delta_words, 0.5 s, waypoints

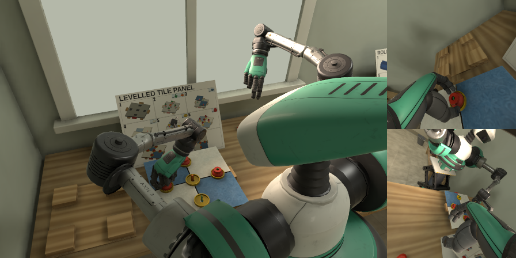R 246 522 935, 0 100 1, -31 1 -95, 42, tips 15 18 124, 23 75 125, 6 75 125, -10 40 66, -22 39 59. L -99 712 651, -1 100 2, 85 0 53, 36, tips 15 -21 125, 24 -72 126, 7 -72 126, -10 -41 66, -21 -39 60. Base. Camera 798, 0 60 80, 100 0 0

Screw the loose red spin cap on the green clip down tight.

R left 1 close 1t500500500i500499500m500500500r500500500l500500500 L down 1 near 2 tipnear 1 close 12t500493500i500506500m500506500r500500499l500500500 B500500500
